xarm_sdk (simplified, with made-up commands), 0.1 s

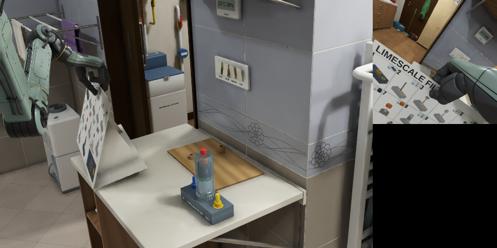R 434 407 270, 14 -2 -99, 98 -16 14, 0, tips 20 47 148, 31 66 149, 8 65 150, -14 50 68. Base. Camera 6 -1056 753, 43 81 -39, 87 -49 -7
arm.set_servo_cartesian([434.4, 406.7, 270.4, 171.8, -0.4, 80.8])
arm.set_gripper_position(0)
arm.move_thumb(19.7, 47.1, 147.8)
arm.move_index(30.8, 66.2, 149.2)
arm.move_middle(8.1, 65.5, 149.8)
arm.move_ring(-13.5, 50.4, 68.2)
base.move(0.0, 0.0, 0.0)

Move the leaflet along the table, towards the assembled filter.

arm.set_servo_cartesian([404.6, 412.3, 281.6, 166.6, -0.1, 80.8])
arm.move_thumb(20.8, 60.3, 143.0)
arm.move_index(29.7, 60.9, 147.2)
arm.move_middle(7.4, 57.7, 146.1)
arm.move_ring(-13.5, 50.5, 68.0)
base.move(-0.1, 0.0, 0.0)
